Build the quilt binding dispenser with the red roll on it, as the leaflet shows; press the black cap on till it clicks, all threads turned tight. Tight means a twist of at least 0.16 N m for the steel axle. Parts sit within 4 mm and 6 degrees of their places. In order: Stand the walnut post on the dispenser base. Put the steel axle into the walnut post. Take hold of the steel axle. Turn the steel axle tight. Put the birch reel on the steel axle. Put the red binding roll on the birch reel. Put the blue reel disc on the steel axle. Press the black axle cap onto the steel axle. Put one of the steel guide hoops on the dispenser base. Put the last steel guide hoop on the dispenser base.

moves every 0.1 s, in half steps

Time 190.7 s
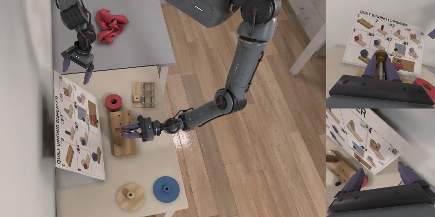C560 R432770438472591469413489547094e413670515 L483798388402499481481504598027e584732395

L499498499404498484500e490498499
L500500500440500489500
hold
L499500499497500500500
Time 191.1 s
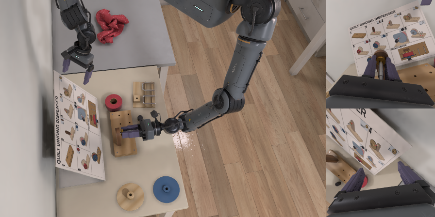C560 R432770438472591469413489547094e413670515 L483798388402499481483548586027e583732394

hold
L500498500
hold
hold
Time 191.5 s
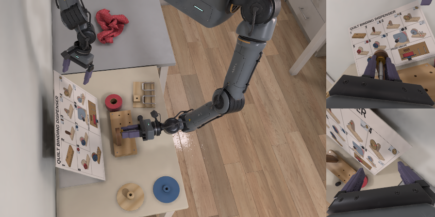C560 R432770438472591469413489547094e413670515 L483798387402499481483548586027e583732394

L500500500500500500510
L500500500500500500509
hold
hold
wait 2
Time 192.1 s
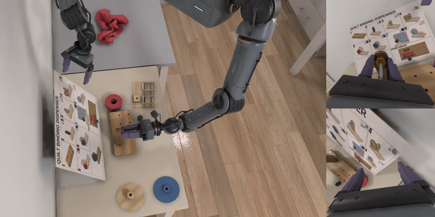C560 R432770438472591469413489547094e413670515 L483797387402499481483549586036e583732394

L500500500503500500500
L500502500514500502500
L503502500533500505500
L501502501566500511500
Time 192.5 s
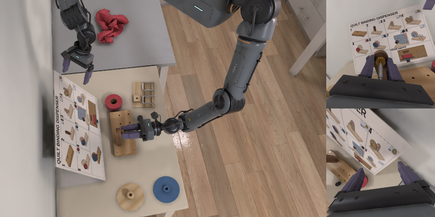C560 R432770438472591469413489547094e413670515 L483798388402500481482537591036e584732395

L501500499594500518500
L500500500606500520500
L501500501606500520500
L500500500606500520500
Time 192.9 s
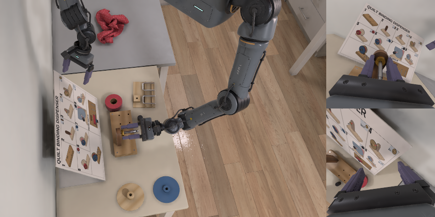C560 R432770438472591469413489547094e413670515 L483798387402500481482462591036e589733396

L500500500607500521500
L500500500607500521500
L501502501607500521500e516504512
L500500500609500520500
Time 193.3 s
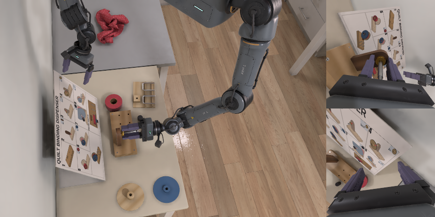C560 R432770438472591469413489547094e413670515 L484798388402499480494406533036e593735399

L499500499606500520500
L501500499606500520500
L500500503607502521500
L500500500607500521500
